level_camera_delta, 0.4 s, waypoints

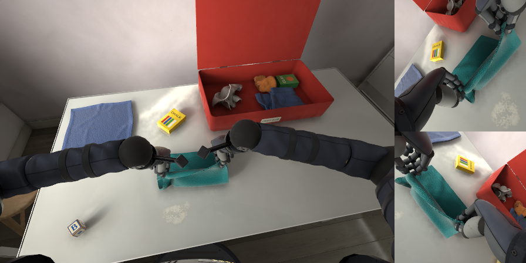R 81 572 286, 11 96 -26, -37 28 89, 0, tips 15 41 124, 22 52 126, 3 47 125, -13 47 122, -27 49 109. L -111 585 254, -4 96 -28, -18 -28 -94, 0, tips 15 -43 122, 22 -59 126, 4 -53 123, -13 -52 122, -28 -54 109. Base. Head 0 54. Camera 666, 0 81 59, 100 0 0

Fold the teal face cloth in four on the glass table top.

R497511541487502494500t502522490i497483493m501493496l500500500 L495509530486492503500t503484493i499513496m500501500r500500500l500498500 B501500501 E499500
